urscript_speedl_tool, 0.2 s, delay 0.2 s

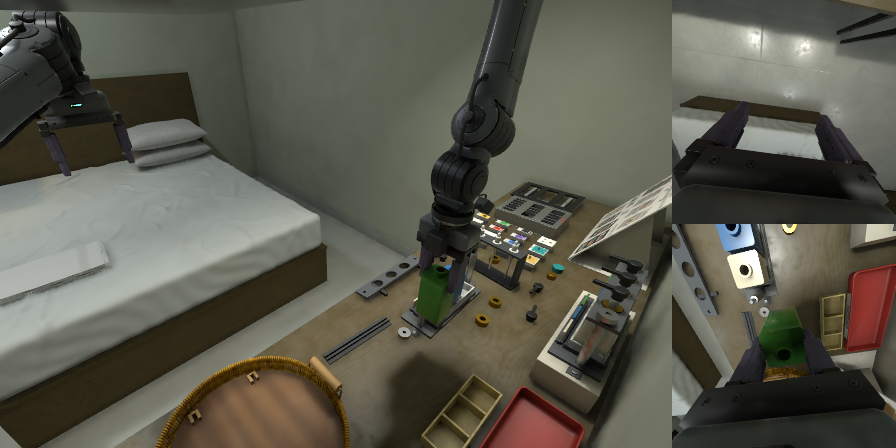R 195 405 480, 0 100 0, 66 0 -75, 51. L -462 206 594, 0 100 0, -77 0 -64, 94. Base. Camera 1423, -1 51 86, 100 1 0

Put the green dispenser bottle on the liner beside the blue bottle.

speedl(in_tool([0.215, -0.033, -0.054, 0.00, 0.00, 0.00]), a=5) # right
rq_move(142) # right
speedl(in_tool([0.000, 0.000, 0.000, 0.00, 0.00, 0.00]), a=5) # left
rq_move(0) # left
set_base([0.000, 0.000, 0.00])
